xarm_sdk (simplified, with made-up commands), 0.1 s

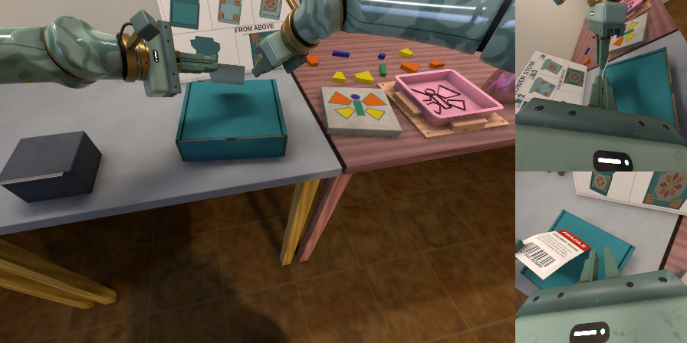R 722 -6 129, 46 49 -74, 72 -69 -1, 13. L 656 93 173, 52 -78 -35, -66 -11 -75, 0. Base. Head 0 52. Camera 214 0 408, 61 0 -79, 0 -100 0
right.set_servo_cartesian([721.7, -6.4, 129.1, -179.6, -42.4, 45.9])
right.set_gripper_position(98)
left.set_servo_cartesian([655.8, 92.9, 173.4, -115.1, -34.5, -131.2])
left.set_gripper_position(0)
base.move(0.0, 0.0, 0.0)
head.move(0.1, 52.0)

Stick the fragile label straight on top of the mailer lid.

right.set_servo_cartesian([721.6, -6.3, 129.2, -179.6, -42.4, 46.0])
left.set_servo_cartesian([652.5, 92.0, 153.7, -115.1, -34.5, -131.2])
base.move(0.0, 0.1, 0.0)
